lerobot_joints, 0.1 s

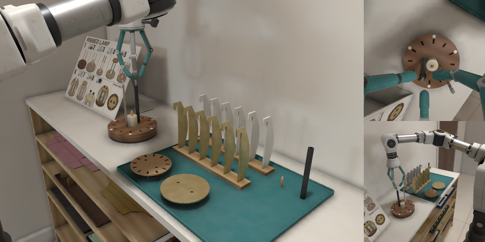R joints 107 0 -94 63 -76 94 61, 540 157 206, 0 -1 -100, -100 -3 0, 27, tips 0 -20 199, 17 10 199, -18 10 200. Torso joints 340. Base. Camera 59 -778 478, 54 75 -39, 81 -58 -1
{"j1.pos": 106.9, "j2.pos": 0.2, "j3.pos": -93.7, "j4.pos": 63.5, "j5.pos": -76.1, "j6.pos": 93.6, "j7.pos": 61.5, "grip.pos": 16, "thumb_x.pos": 0.0, "thumb_y.pos": -19.9, "thumb_z.pos": 199.0, "index_x.pos": 17.3, "index_y.pos": 10.2, "index_z.pos": 199.3, "middle_x.pos": -17.6, "middle_y.pos": 10.2, "middle_z.pos": 199.6, "t1.pos": 340.2, "forward.pos": 0.0, "left.pos": 0.0, "turn_left.pos": 0.0}

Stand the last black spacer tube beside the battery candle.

{"j1.pos": 107.5, "j2.pos": 5.2, "j3.pos": -93.4, "j4.pos": 67.0, "j5.pos": -75.9, "j6.pos": 94.3, "j7.pos": 61.9, "grip.pos": 16, "thumb_x.pos": 0.0, "thumb_y.pos": -20.0, "thumb_z.pos": 198.9, "index_x.pos": 17.4, "index_y.pos": 10.5, "index_z.pos": 199.2, "middle_x.pos": -18.2, "middle_y.pos": 10.2, "middle_z.pos": 199.5, "t1.pos": 340.1, "forward.pos": 0.0, "left.pos": -0.1, "turn_left.pos": 0.0}
